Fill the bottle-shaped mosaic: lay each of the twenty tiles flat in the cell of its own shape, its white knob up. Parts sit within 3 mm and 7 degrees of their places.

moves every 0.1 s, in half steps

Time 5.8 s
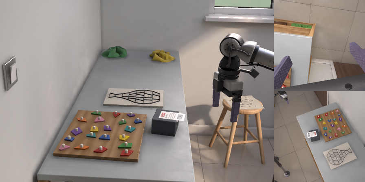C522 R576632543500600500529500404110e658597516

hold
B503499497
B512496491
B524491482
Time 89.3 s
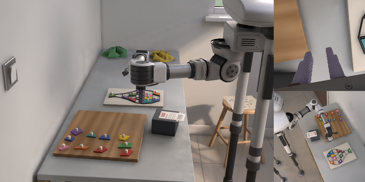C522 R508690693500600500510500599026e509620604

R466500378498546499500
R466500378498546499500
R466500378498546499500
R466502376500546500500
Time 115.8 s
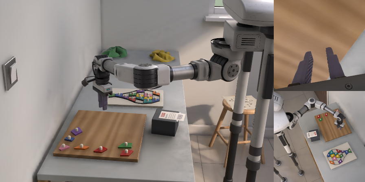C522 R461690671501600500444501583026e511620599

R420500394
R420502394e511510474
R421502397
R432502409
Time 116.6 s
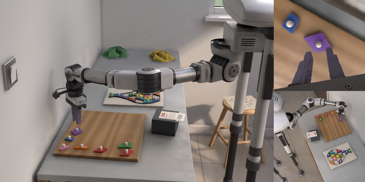C522 R436691638501600500444501583026e513622593

hold
R500500500
hold
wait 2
R500514500
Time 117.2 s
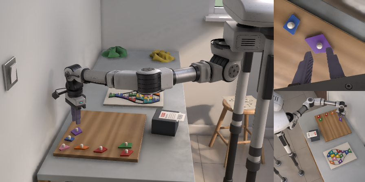C522 R436691638501600500444501583026e513623593

R502528501
R502536501
R500532500
R498528499
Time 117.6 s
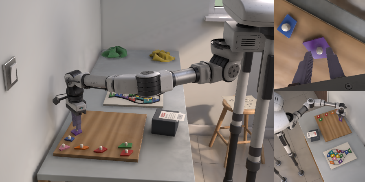C522 R436698638501600500444501583026e513626594

R500522500
R500516500
R500508500500500500480
R500504500
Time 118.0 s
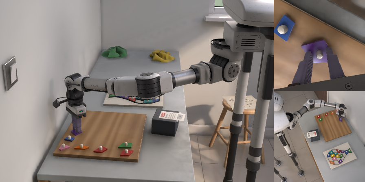C522 R436701638501600500444501583023e513628594

hold
hold
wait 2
R500498500
R500488500
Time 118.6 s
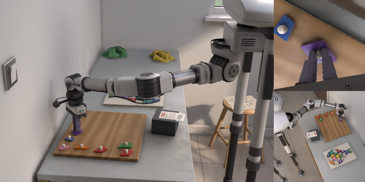C522 R436701638501600500444501583011e513628594

R499478502
R502470505500502500500
R507464509500506500500
R519466525500516500500
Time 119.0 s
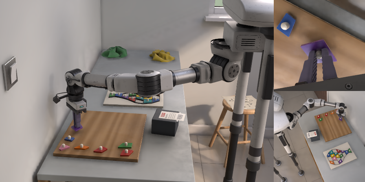C522 R437695639501600500445501584011e513624593

R531472545500528500500
R545480566500540500500
R559486582500550500500
R565492592500556500500
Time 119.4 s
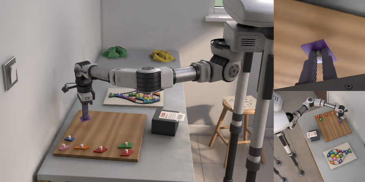C522 R447691653500600499472501596011e513621594

R569496600500560500500
R570498603501562498500
R571500601501562498500
R571500601503560499500
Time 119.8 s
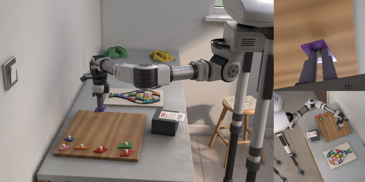C522 R462690675500600499518501598011e510620600

R571500601502560501500e481508549
R571500601500562500500
R571500601500562500500
R571500601501560498500
